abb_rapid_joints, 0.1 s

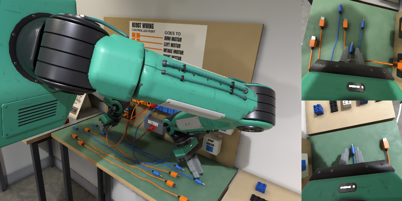R joints 70 39 -110 96 -126 93 -21, 526 -325 845, 1 -58 -82, -100 -1 -1, 22. L joints 68 26 -107 92 -123 99 -15, 526 215 843, 1 58 -82, 100 -1 0, 22. Torso joints 760. Base. Camera -146 -589 1385, 75 57 -35, 62 -79 5
T_ROB_R: MoveAbsJ [70.1,39.0,-109.9,96.2,-126.1,93.1,-21.0], vmax, fine, tool0;
T_ROB_R: g_MoveTo 21.8;
T_ROB_L: MoveAbsJ [68.1,26.1,-107.1,91.5,-122.6,99.1,-15.3], vmax, fine, tool0;
T_ROB_L: g_MoveTo 21.8;
Set_torso [760.3];
Set_base [0.0,0.0,0.0];

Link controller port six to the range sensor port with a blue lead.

T_ROB_R: MoveAbsJ [70.1,38.8,-109.9,96.2,-126.0,93.2,-20.9], vmax, fine, tool0;
T_ROB_L: MoveAbsJ [68.1,26.2,-107.1,91.5,-122.6,99.0,-15.5], vmax, fine, tool0;
